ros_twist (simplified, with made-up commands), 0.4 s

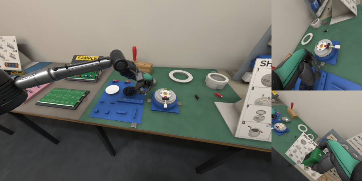R 405 -477 1195, 0 2 -100, 98 18 0, 37, tips 15 18 124, 23 70 125, 6 70 126, -10 43 56, -22 42 51. L 560 48 864, -1 -1 -100, -69 72 0, 0, tips 17 -36 107, 19 -54 108, 6 -44 67, -10 -41 59, -22 -40 53. Base. Head 11 27. Camera 199 16 1198, 74 16 -66, 18 -98 -5

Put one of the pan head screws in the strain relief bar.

right_twist: {linear: {x: 0.000, y: 0.000, z: 0.000}, angular: {x: 0.00, y: 0.00, z: 0.00}}
right_gripper: {position: 0.022}
right_thumb: {thumb_x: 0.000, thumb_y: 0.000, thumb_z: 0.000}
right_index: {index_x: 0.000, index_y: 0.000, index_z: 0.000}
right_middle: {middle_x: 0.000, middle_y: 0.000, middle_z: 0.000}
right_ring: {ring_x: 0.000, ring_y: 0.000, ring_z: 0.000}
right_little: {little_x: 0.000, little_y: 0.000, little_z: 0.000}
left_twist: {linear: {x: -0.014, y: -0.214, z: 0.020}, angular: {x: -0.05, y: 0.04, z: 0.00}}
left_gripper: {position: 0.001}
left_thumb: {thumb_x: 0.000, thumb_y: 0.000, thumb_z: 0.000}
left_index: {index_x: 0.000, index_y: 0.000, index_z: 0.000}
left_middle: {middle_x: 0.000, middle_y: 0.000, middle_z: 0.000}
left_ring: {ring_x: 0.000, ring_y: 0.000, ring_z: 0.000}
left_little: {little_x: 0.000, little_y: 0.000, little_z: 0.000}
cmd_vel: {linear: {x: 0.000, y: 0.000}, angular: {z: 0.000}}
head: {pan: 0.00, tilt: 0.00}
